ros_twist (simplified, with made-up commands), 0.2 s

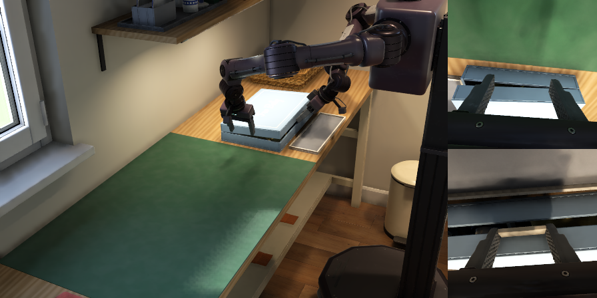R 415 -110 70, 65 0 -76, 0 100 0, 60. L 548 166 105, 1 -41 -91, 100 2 0, 71. Base. Camera -210 1775 954, 41 -79 -46, -89 -45 -2

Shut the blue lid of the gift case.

right_twist: {linear: {x: -0.001, y: 0.000, z: -0.005}, angular: {x: -0.01, y: 0.02, z: 0.00}}
right_gripper: {position: 0.057}
left_twist: {linear: {x: 0.000, y: 0.000, z: 0.000}, angular: {x: 0.00, y: 0.00, z: 0.00}}
left_gripper: {position: 0.071}
cmd_vel: {linear: {x: 0.000, y: 0.000}, angular: {z: 0.00}}
